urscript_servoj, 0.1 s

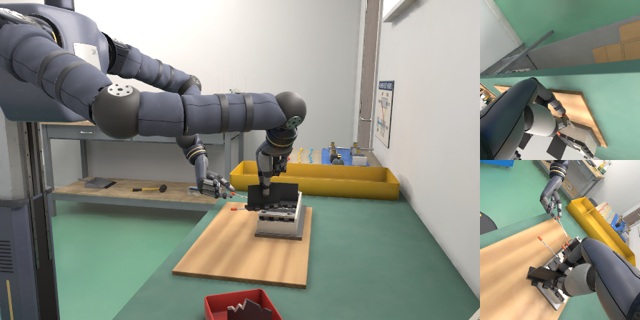R joints 63 25 -59 58 99 -84 -80, 587 -118 130, -2 5 -100, -26 96 5, 0, tips 15 38 125, 18 50 125, 7 45 63, -10 42 56, -22 41 51. L joints 65 51 -114 119 0 -37 -44, 469 132 48, 93 -10 -35, 33 63 70, 0, tips 15 -37 125, 16 -56 126, 6 -44 66, -10 -42 59, -21 -40 55. Torso joints 813. Base. Camera 630 -1007 373, -11 97 -19, 99 12 1
servoj([1.0952, 0.4306, -1.0366, 1.0200, 1.7255, -1.4723, -1.3968]) # right
rq_move(255) # right
set_thumb([0.015, 0.038, 0.125]) # right
set_index([0.018, 0.050, 0.125]) # right
set_middle([0.007, 0.045, 0.063]) # right
set_ring([-0.010, 0.042, 0.056]) # right
set_little([-0.022, 0.041, 0.051]) # right
servoj([1.1287, 0.8946, -1.9859, 2.0789, -0.0025, -0.6467, -0.7593]) # left
rq_move(255) # left
set_thumb([0.015, -0.037, 0.125]) # left
set_index([0.016, -0.056, 0.126]) # left
set_middle([0.006, -0.044, 0.066]) # left
set_ring([-0.010, -0.042, 0.059]) # left
set_little([-0.021, -0.040, 0.055]) # left
set_torso([0.813])
set_base([0.000, 0.000, 0.0000])

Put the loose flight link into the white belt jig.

servoj([1.0786, 0.3975, -1.0301, 1.0591, 1.6686, -1.3379, -1.2137]) # right
set_thumb([0.018, 0.049, 0.122]) # right
set_index([0.018, 0.044, 0.123]) # right
set_ring([-0.011, 0.042, 0.056]) # right
set_little([-0.021, 0.041, 0.051]) # right
servoj([1.1281, 0.8945, -1.9857, 2.0778, -0.0027, -0.6456, -0.7589]) # left
set_thumb([0.016, -0.044, 0.123]) # left
set_index([0.017, -0.049, 0.124]) # left
set_ring([-0.010, -0.041, 0.059]) # left
set_little([-0.021, -0.040, 0.054]) # left
